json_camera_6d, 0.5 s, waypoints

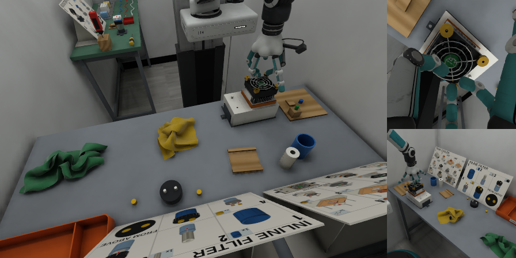R 255 -202 666, 9 66 75, -100 3 9, 24, tips 0 -20 133, 111 -36 131, 12 16 133, -11 16 133, -108 -35 134. Base. Camera 578, -6 -64 -76
{"arm": {"position": [0.255, -0.202, 0.666], "rotation": [-0.034, 0.751, -0.660, -0.995, 0.034, 0.089], "gripper": 0.024, "thumb": [0.000, -0.020, 0.133], "index": [0.111, -0.036, 0.131], "middle": [0.012, 0.016, 0.133], "ring": [-0.011, 0.016, 0.133], "little": [-0.108, -0.035, 0.134]}, "base": [0.000, 0.000, 0.000]}

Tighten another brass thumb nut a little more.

{"arm": {"position": [0.279, -0.191, 0.655], "rotation": [0.815, 0.482, -0.322, -0.578, 0.640, -0.506], "gripper": 0.024, "thumb": [0.000, -0.019, 0.132], "index": [0.112, -0.036, 0.130], "middle": [0.012, 0.016, 0.132], "ring": [-0.011, 0.016, 0.133], "little": [-0.113, -0.037, 0.129]}, "base": [0.000, 0.000, 0.000]}
